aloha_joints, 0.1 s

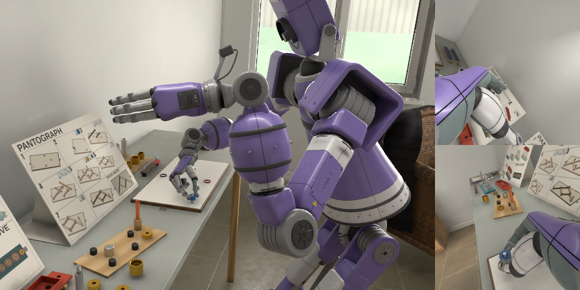R joints 29 54 -25 104 103 -54 -11, 376 -154 862, -38 60 -71, 84 54 0, 7, tips 15 32 124, 15 63 125, 7 45 63, -10 42 56. L joints 55 30 12 136 35 -89 92, 516 243 1248, 70 -66 -28, -69 -72 -2, 96, tips 15 12 123, 21 -106 124, 4 -106 125, -13 -107 122. Torso joints 458. Base. Camera 465 1065 1422, -13 -94 -30, -99 12 4
[0.963, 0.531, 0.206, 2.380, 0.608, -1.555, 1.610, 1.00, 0.015, 0.012, 0.123, 0.021, -0.106, 0.124, 0.004, -0.106, 0.125, -0.013, -0.107, 0.122, 0.500, 0.947, -0.432, 1.813, 1.791, -0.948, -0.194, 0.07, 0.015, 0.032, 0.124, 0.015, 0.063, 0.125, 0.007, 0.045, 0.063, -0.010, 0.042, 0.056, 0.458, 0.000, 0.000, 0.000]

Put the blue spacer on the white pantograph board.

[0.963, 0.531, 0.206, 2.380, 0.608, -1.555, 1.610, 1.00, 0.015, 0.012, 0.123, 0.021, -0.106, 0.124, 0.004, -0.106, 0.125, -0.013, -0.107, 0.122, 0.497, 0.937, -0.435, 1.798, 1.788, -0.947, -0.209, 0.00, 0.016, 0.045, 0.120, 0.017, 0.051, 0.121, 0.007, 0.045, 0.063, -0.010, 0.043, 0.056, 0.458, 0.000, 0.000, 0.000]
